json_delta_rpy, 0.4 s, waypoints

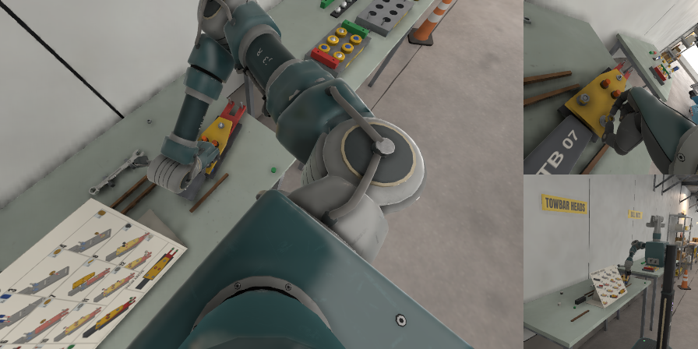R 398 -125 64, -1 -5 -100, 47 -88 4, 5, tips 18 32 106, 19 60 108, 7 45 63, -10 43 56, -22 41 51. Base. Head -49 69. Camera 90 -45 639, 23 -27 -93, -76 -65 0

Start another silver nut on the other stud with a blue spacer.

{"arm": {"position": {"x": -0.7, "y": -0.5, "z": -5.4}, "rotation": {"roll": -0.2, "pitch": 0.2, "yaw": 0.0}, "grip": 0.00, "thumb": {"thumb_x": -0.6, "thumb_y": 4.0, "thumb_z": -2.1}, "index": {"index_x": 0.9, "index_y": -7.4, "index_z": -3.9}, "middle": {"middle_x": 0.0, "middle_y": -0.4, "middle_z": 0.0}, "ring": {"ring_x": -0.1, "ring_y": 0.3, "ring_z": -0.2}, "little": {"little_x": 0.4, "little_y": -0.3, "little_z": 0.4}}, "base": {"forward": 0.1, "left": 0.0, "turn_left": 0.0}, "head": {"pan": 0.1, "tilt": 0.0}}
